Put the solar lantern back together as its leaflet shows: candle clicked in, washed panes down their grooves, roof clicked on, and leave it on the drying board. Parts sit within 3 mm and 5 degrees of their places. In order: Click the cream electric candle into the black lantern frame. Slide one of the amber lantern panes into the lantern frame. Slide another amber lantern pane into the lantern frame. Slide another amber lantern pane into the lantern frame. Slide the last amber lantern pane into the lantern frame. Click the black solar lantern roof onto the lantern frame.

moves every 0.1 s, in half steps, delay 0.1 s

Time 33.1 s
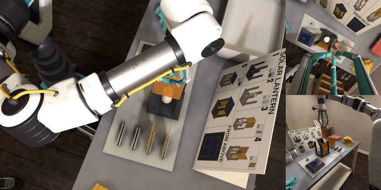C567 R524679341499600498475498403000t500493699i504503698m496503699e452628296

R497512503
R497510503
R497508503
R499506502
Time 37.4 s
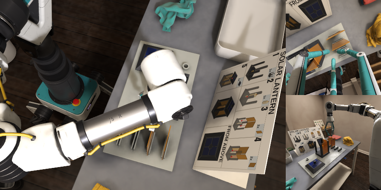C567 R515705320500600499403499476029t500479699i518510699m482511700e437639280

R481540460500584500500
R487542478500560500500
R491532490500536500500e485510490
R496518499e491504494
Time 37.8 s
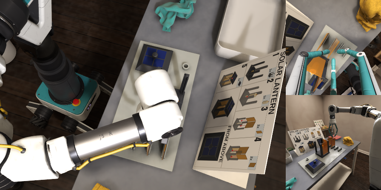C567 R512711313499600500402499518029t500479699i518510699m482511700e432642276

Re498500499
hold
hold
hold
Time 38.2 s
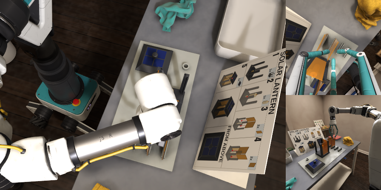C567 R512714313499600500403499525029t500479699i518510699m482511700e431642276

hold
R499510502t500505500i496498500m505497500
R501522503
R501534503t500505500i496498500m505497500
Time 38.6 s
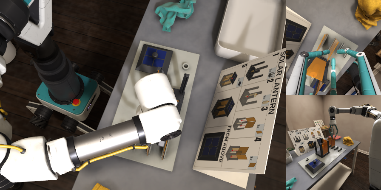C567 R512714313499600500403499525028t500480699i518510699m482510700e431642276

R500538500t500505500i496498500m505497500
R499532502t500505500i496498500m505497500
R499522502501500498500t500505500i496498500m505497500
Rt500505500i496498500m505497500
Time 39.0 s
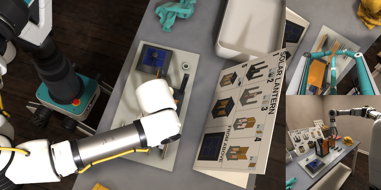C567 R512721313499600500403499525011t500488699i511507699m490506700e432645275

Rt500505500i496498500m505497500
Rt500505500i496497500m505497500
Rt500499500i496497500m505496499
Rt500502499i499499499m503497498
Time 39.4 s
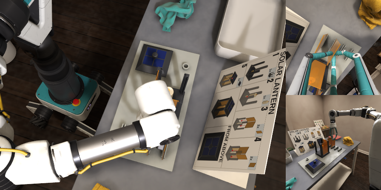C567 R512722313500600500403500525003t500491700i507505700m495504701e431646275

Rt500510496i491494496m511492495
Rt500518493i483490491m519488490
Rt500521491i477486488m524485486
Rm523485487
Ri479487489
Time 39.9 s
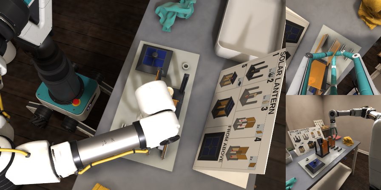C567 R512722313500600500403500525000t500493699i505504698m497504699e431646275

R499490504
R499476504m522484488
R499446504
R499412504
R500380504e499454513
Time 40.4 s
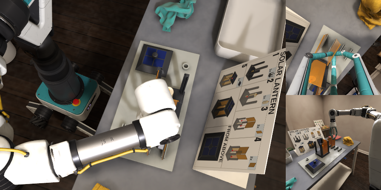C567 R512719313500600500403500525000t500494699i505504698m497504699e431645275

R501360507e500444517
R507350514e511440526
R514352525e524440536
R531366547e543440549
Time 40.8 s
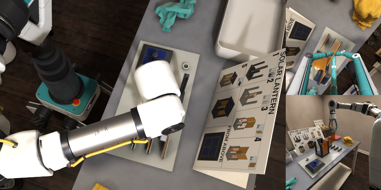C567 R512697313500600500403500525000t500494699i505504698m497504699e431636278

R550392574499500502500
R566426598
R579462614499500504500
R582484619
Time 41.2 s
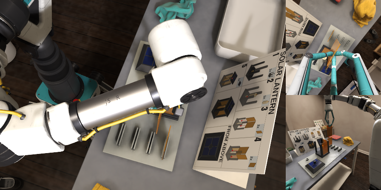C567 R520677323499600500403499525000t500494699i505504698m497504699e442626289

R579496616501500503500
R567502600
R555508583
R539512559
